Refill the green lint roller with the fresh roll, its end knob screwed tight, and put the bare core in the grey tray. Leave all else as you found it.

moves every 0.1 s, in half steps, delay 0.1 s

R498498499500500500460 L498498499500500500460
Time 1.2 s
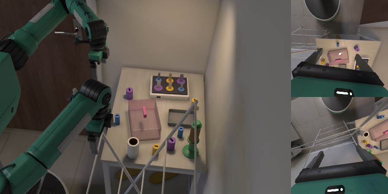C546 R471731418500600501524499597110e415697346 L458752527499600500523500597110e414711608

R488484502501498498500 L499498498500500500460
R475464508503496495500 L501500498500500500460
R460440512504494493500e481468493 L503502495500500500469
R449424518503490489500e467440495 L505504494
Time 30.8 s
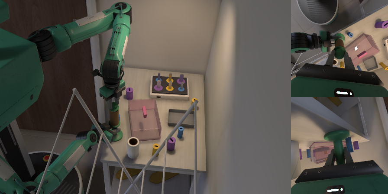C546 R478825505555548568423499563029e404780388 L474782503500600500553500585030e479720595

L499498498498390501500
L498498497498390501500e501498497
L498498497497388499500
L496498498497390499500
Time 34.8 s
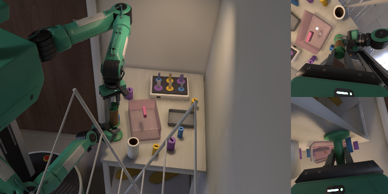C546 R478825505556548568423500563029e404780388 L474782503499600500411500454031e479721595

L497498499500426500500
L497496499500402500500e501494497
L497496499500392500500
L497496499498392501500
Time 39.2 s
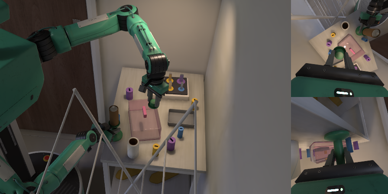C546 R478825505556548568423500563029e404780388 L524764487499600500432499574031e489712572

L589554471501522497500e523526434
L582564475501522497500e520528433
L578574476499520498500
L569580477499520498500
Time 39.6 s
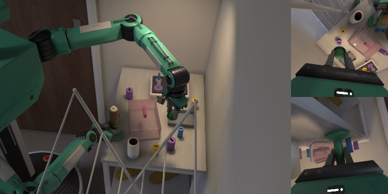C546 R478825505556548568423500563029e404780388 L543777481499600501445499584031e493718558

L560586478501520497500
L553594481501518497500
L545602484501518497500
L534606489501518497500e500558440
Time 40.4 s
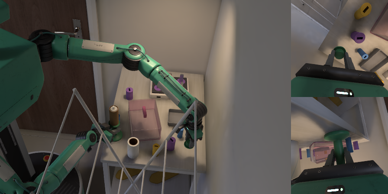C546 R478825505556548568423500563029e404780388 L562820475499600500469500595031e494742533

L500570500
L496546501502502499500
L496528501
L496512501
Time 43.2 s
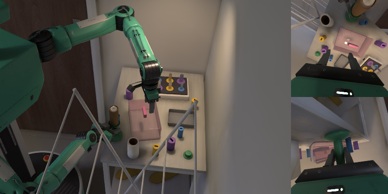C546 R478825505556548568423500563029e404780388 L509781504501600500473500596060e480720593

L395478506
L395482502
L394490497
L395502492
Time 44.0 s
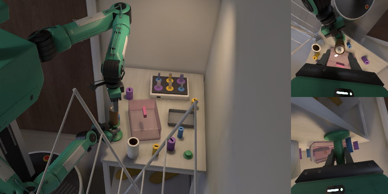C546 R478825505556548568423500563029e404781387 L474786503501600500473500596060e478722596

L494546499
L497534499
L497518499
L497506499
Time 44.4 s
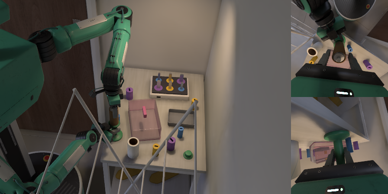C546 R478825505556548568423500563029e404781387 L473794503500600500473500596060e479725595

hold
hold
L497498499500500500479
hold
hold
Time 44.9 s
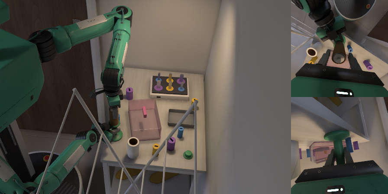C546 R478825505556548568423500563029e404781387 L473794503500600500473500596048e479725595

hold
hold
hold
L497470499
L497440499
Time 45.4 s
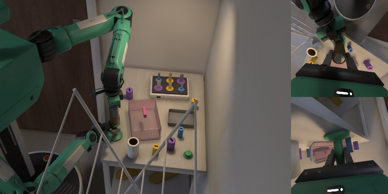C546 R478825505556548568423500563029e404781387 L473792503500600500473500596042e479724595

L497420499
L497412499e497468502
L497410499e497464499
L499410498
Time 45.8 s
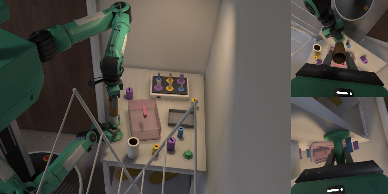C546 R478825505556548568423500563029e404780388 L474774503500600500473500596042e478717596

L509420496
L528434495500502500500
L560458493
L590480490500504500500
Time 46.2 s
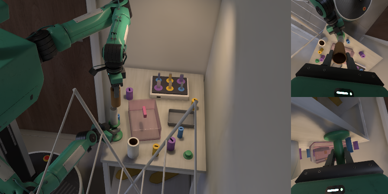C546 R478825505556548568423500563029e404780388 L481760502500600500474500597042e478714595

L605500491502506499500
L608512495502506499500e514504478
L604522504500506500500e510504483
L604528511499506498500e510508483
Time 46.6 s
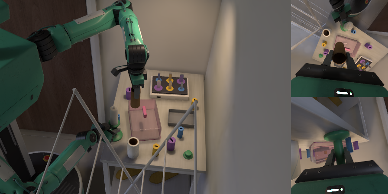C546 R478825505556548568423500563029e404780387 L504762501499600500478500598042e480715591

L603536520501506497500e510512486
L597540526501506497500
L593544534501506497500
L590548540501506497500
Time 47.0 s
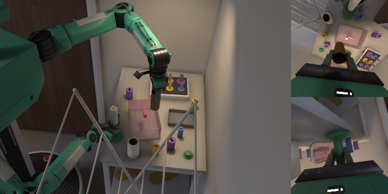C546 R478825505556548568423500563029e404780387 L526770507499600500483500598042e482718589

L585554546501506497500
L577558549501506497500
L574562551501506497500e506518491
L568568553502506499500e507516488
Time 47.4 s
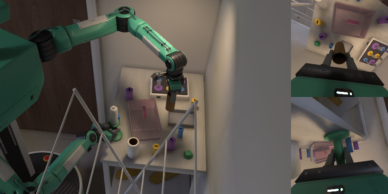C546 R478825505556548568423500563029e404780387 L544783517500600500487500599042e483722588

L559576552502506499500
L553584549499506498500
L540594538499504498500
L525596526501504497500
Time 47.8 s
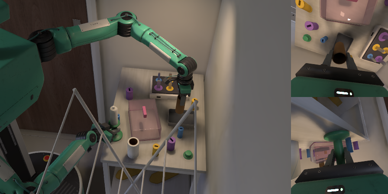C546 R478825505556548568423500563029e404780387 L556801527499600499491500600042e485728585

L512586514
L503570505e508524480
L497546499
L497526499
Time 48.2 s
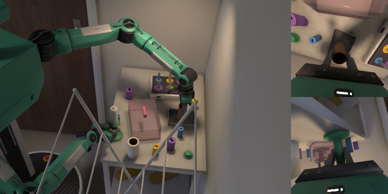C546 R478825505556548568423500563029e404780387 L558817529500600500492500600042e486734582

L496512501
hold
hold
hold
L497500499500500500511
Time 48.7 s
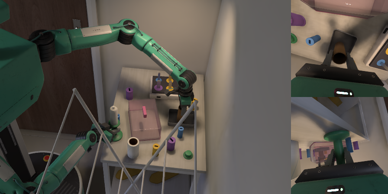C546 R478825505556548568423500563029e404780387 L558819529500600500492500600042e486735582

hold
hold
hold
L497482499
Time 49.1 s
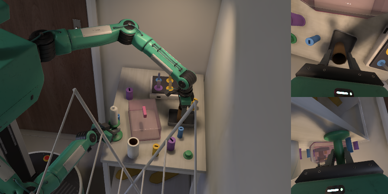C546 R478825505556548568423500563029e404780387 L558819529500600500492500600053e486735582

L497458499
L494438492500502500519
L489426481500506500500
L482428459500510500500
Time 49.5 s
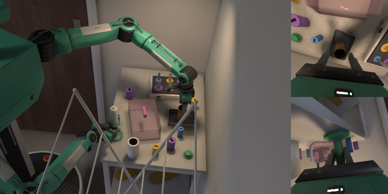C546 R478825505556548568423500563029e404780387 L558808527500600500495500600072e485731584

L471440435500514500500e513478477
L461456418500516500500e516482470
L455466412500518500500e517486462
L448476412501520502500e516494463
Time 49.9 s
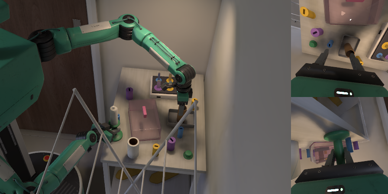C546 R478825505556548568423500563029e404780387 L550798511500600500506500600072e488727579

L443480416500520500500e516496463
L436486420500520500500e512494468
L429490427500520500500e510492472
L422494432500522500500
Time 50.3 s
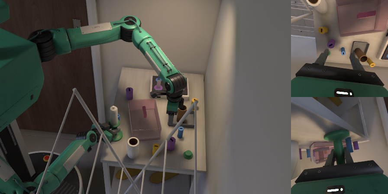C546 R478825505556548568423500563029e404781387 L537795493500600500522500598072e490725573

L417498438500522500500
L412502446500520500500
L408508454500520500500
L405514460498518501500
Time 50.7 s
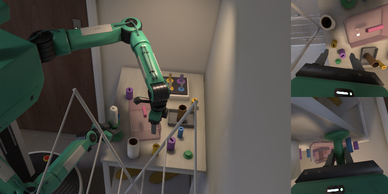C546 R478825505556548568423500563029e404781387 L518796482501600500537499593072e491725570

L404522466498518501500e506508484
L413534472500516500500e506510481
L428548479500514500500e507514478
L452550487501510502500e505522482
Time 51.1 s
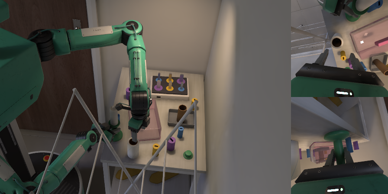C546 R478825505556548568423500563029e404781388 L500804476501600500548500588072e492728566

L479542495
L493528500
L496510501
L497500499
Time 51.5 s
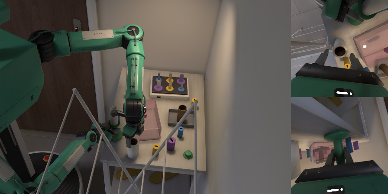C546 R478825505556548568423500563029e404780387 L497810475500600500550500587072e492731565

hold
hold
L497522502
L496544505
L496544505
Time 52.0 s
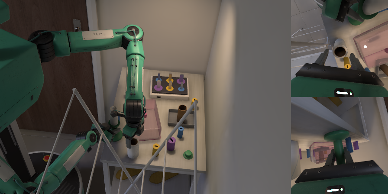C546 R478825505556548568423500563029e404781388 L497814475500600500550500587072e492733565

L498530501
L499514498
hold
hold
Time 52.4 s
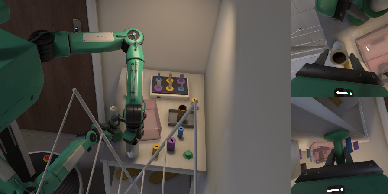C546 R478825505556548568423500563029e404781388 L497820476500600500550500587072e492735564

L496498501499500498497
L497498499499500498496
L497498499
L497498499500500500497
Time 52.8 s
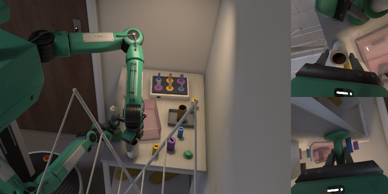C546 R478825505556548568423500563029e404781387 L497820476500600500550500587068e492735564

L497498499
L497498499500500500497
hold
L497496499500500500497
